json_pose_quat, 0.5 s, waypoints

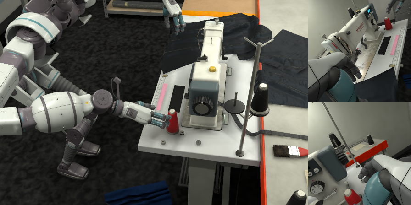R 700 -313 899, 45 69 -57, 84 -55 0, 75, tips 21 10 153, 30 106 155, 6 105 155. L 606 303 942, 1 0 -100, -80 59 0, 61, tips 22 -17 153, 30 -98 155, 6 -98 154. Base. Camera 1013 -1305 1881, -24 71 -66, 96 28 -5
{"right": {"position": [0.700, -0.313, 0.899], "rotation": [0.222, -0.779, -0.421, -0.409], "gripper": 0.075, "thumb": [0.021, 0.010, 0.153], "index": [0.030, 0.106, 0.155], "middle": [0.006, 0.105, 0.155]}, "left": {"position": [0.606, 0.303, 0.942], "rotation": [0.004, -0.451, 0.893, 0.000], "gripper": 0.061, "thumb": [0.022, -0.017, 0.153], "index": [0.030, -0.098, 0.155], "middle": [0.006, -0.098, 0.154]}, "base": [0.000, 0.000, 0.000]}

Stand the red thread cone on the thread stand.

{"right": {"position": [0.732, -0.266, 0.848], "thumb": [0.022, 0.010, 0.153], "middle": [0.006, 0.106, 0.155]}}
